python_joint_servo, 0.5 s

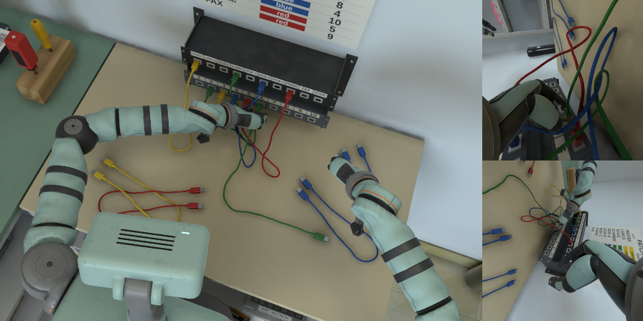R joints 116 101 -86 122 105 -49 -17, 532 -274 244, 63 -24 -74, 35 94 0, 14, tips 13 21 105, 13 58 106, 5 37 62. L joints 95 43 -77 86 69 -33 -18, 669 -18 104, 77 -3 -64, 2 100 -3, 12, tips 11 -21 104, 13 -55 105, 5 -36 62. Torso joints 178. Base. Camera 22 -165 1219, 41 11 -91, 33 -94 3
right.servo_j([2.027, 1.765, -1.505, 2.126, 1.841, -0.859, -0.305])
right.gripper.move(0.014)
right.move_thumb(0.013, 0.021, 0.105)
right.move_index(0.013, 0.058, 0.106)
right.move_middle(0.005, 0.037, 0.062)
left.servo_j([1.661, 0.747, -1.347, 1.493, 1.207, -0.583, -0.313])
left.gripper.move(0.012)
left.move_thumb(0.011, -0.021, 0.104)
left.move_index(0.013, -0.055, 0.105)
left.move_middle(0.005, -0.036, 0.062)
torso.move(0.178)
base.move(0.000, 0.000, 0.000)

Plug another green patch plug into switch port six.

right.move_thumb(0.014, 0.020, 0.105)
left.servo_j([1.631, 0.754, -1.322, 1.534, 1.097, -0.593, -0.245])
left.gripper.move(0.006)
left.move_thumb(0.013, -0.027, 0.104)
left.move_index(0.013, -0.051, 0.105)
